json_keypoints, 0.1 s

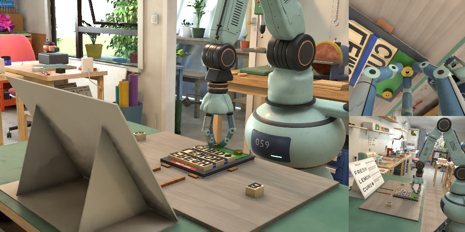R 303 -38 45, 0 0 -100, -100 -6 0, 20, tips 0 -17 146, 16 10 146, -16 10 146. Base. Camera 1264 735 412, -69 -68 -23, -70 71 2
{"arm": {"points": [302.5, -38.2, 164.9, 323.0, -37.1, 44.9, 283.1, -39.7, 44.8], "thumb": [0.0, -16.8, 146.0], "index": [15.8, 10.0, 146.2], "middle": [-15.6, 9.8, 146.2]}, "base": [0.0, 0.0, 0.000]}

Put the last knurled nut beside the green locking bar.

{"arm": {"points": [301.7, -38.7, 163.9, 322.5, -36.3, 43.9, 282.1, -41.4, 43.8], "thumb": [0.0, -18.8, 146.0], "index": [17.8, 11.0, 146.2], "middle": [-16.6, 10.8, 146.2]}}
